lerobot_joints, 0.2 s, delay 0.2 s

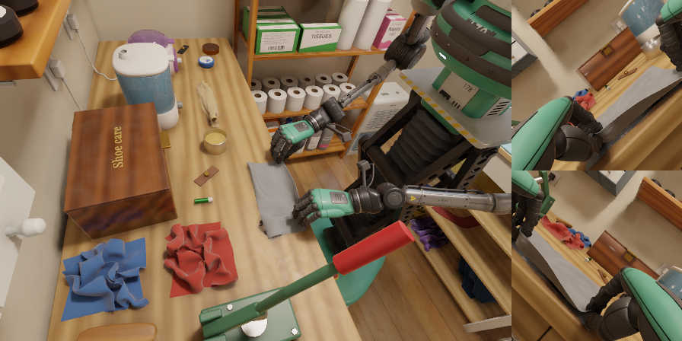R joints -25 16 -19 106 -29 -13 36, 379 -109 23, 47 12 -88, 85 23 48, 0, tips 16 35 124, 22 47 124, 8 46 125, -12 47 122, -28 49 109. L joints -22 14 -24 104 -38 -16 44, 385 81 23, 47 -12 -87, -84 23 -48, 0, tips 13 -48 122, 21 -53 126, 3 -53 126, -12 -47 122, -27 -49 109. Torso joints 440. Base. Camera 647 362 614, -24 -58 -78, -96 27 10
{"right_j1.pos": -25.2, "right_j2.pos": 15.6, "right_j3.pos": -19.3, "right_j4.pos": 105.8, "right_j5.pos": -28.8, "right_j6.pos": -13.4, "right_j7.pos": 36.3, "right_grip.pos": 0, "right_thumb_x.pos": 16.3, "right_thumb_y.pos": 35.0, "right_thumb_z.pos": 123.7, "right_index_x.pos": 21.7, "right_index_y.pos": 46.7, "right_index_z.pos": 124.5, "right_middle_x.pos": 7.6, "right_middle_y.pos": 46.4, "right_middle_z.pos": 125.1, "right_ring_x.pos": -12.4, "right_ring_y.pos": 47.2, "right_ring_z.pos": 122.0, "right_little_x.pos": -27.9, "right_little_y.pos": 48.9, "right_little_z.pos": 109.3, "left_j1.pos": -22.1, "left_j2.pos": 14.2, "left_j3.pos": -23.5, "left_j4.pos": 103.9, "left_j5.pos": -37.6, "left_j6.pos": -16.1, "left_j7.pos": 44.2, "left_grip.pos": 0, "left_thumb_x.pos": 13.1, "left_thumb_y.pos": -47.7, "left_thumb_z.pos": 122.3, "left_index_x.pos": 21.5, "left_index_y.pos": -53.2, "left_index_z.pos": 126.0, "left_middle_x.pos": 3.4, "left_middle_y.pos": -52.9, "left_middle_z.pos": 125.8, "left_ring_x.pos": -12.5, "left_ring_y.pos": -46.8, "left_ring_z.pos": 121.9, "left_little_x.pos": -27.2, "left_little_y.pos": -48.7, "left_little_z.pos": 109.5, "t1.pos": 440.2, "forward.pos": 0.0, "left.pos": 0.0, "turn_left.pos": 0.0}

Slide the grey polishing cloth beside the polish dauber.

{"right_j1.pos": -22.5, "right_j2.pos": 20.0, "right_j3.pos": -22.8, "right_j4.pos": 107.5, "right_j5.pos": -23.6, "right_j6.pos": -21.0, "right_j7.pos": 36.1, "right_grip.pos": 0, "right_thumb_x.pos": 16.3, "right_thumb_y.pos": 45.0, "right_thumb_z.pos": 120.2, "right_index_x.pos": 21.4, "right_index_y.pos": 49.2, "right_index_z.pos": 124.0, "right_middle_x.pos": 4.5, "right_middle_y.pos": 50.5, "right_middle_z.pos": 124.1, "right_ring_x.pos": -12.4, "right_ring_y.pos": 54.7, "right_ring_z.pos": 122.0, "right_little_x.pos": -28.3, "right_little_y.pos": 56.0, "right_little_z.pos": 109.3, "left_j1.pos": -18.7, "left_j2.pos": 19.2, "left_j3.pos": -27.7, "left_j4.pos": 105.6, "left_j5.pos": -30.2, "left_j6.pos": -24.0, "left_j7.pos": 42.7, "left_grip.pos": 0, "left_thumb_x.pos": 15.6, "left_thumb_y.pos": -42.8, "left_thumb_z.pos": 122.8, "left_index_x.pos": 20.5, "left_index_y.pos": -53.7, "left_index_z.pos": 124.5, "left_middle_x.pos": 3.9, "left_middle_y.pos": -55.4, "left_middle_z.pos": 124.8, "left_ring_x.pos": -12.5, "left_ring_y.pos": -52.3, "left_ring_z.pos": 121.4, "left_little_x.pos": -28.7, "left_little_y.pos": -57.7, "left_little_z.pos": 110.0, "t1.pos": 440.2, "forward.pos": 0.0, "left.pos": 0.0, "turn_left.pos": 0.0}
